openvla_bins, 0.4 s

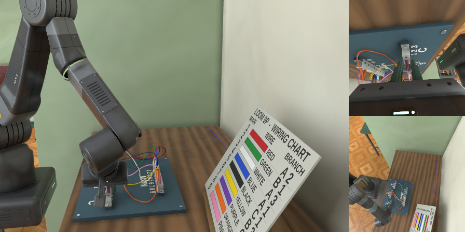R -184 201 903, -9 56 83, -99 4 -14, 19. Base. Camera 479, -1 -97 -25

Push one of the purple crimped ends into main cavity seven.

133 117 117 118 127 124 45 128 128 128
